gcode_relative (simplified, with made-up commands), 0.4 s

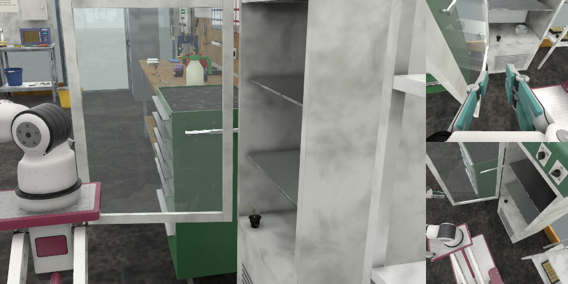R 730 -6 351, -17 -85 -49, -98 17 5, 31. Camera -878 -196 814, 93 -21 -29, -22 -98 -1

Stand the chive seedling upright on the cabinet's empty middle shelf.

G91 G1 X-43.7 Y-72.0 Z-48.4 A1.0 B-0.1 C1.8 S36.7
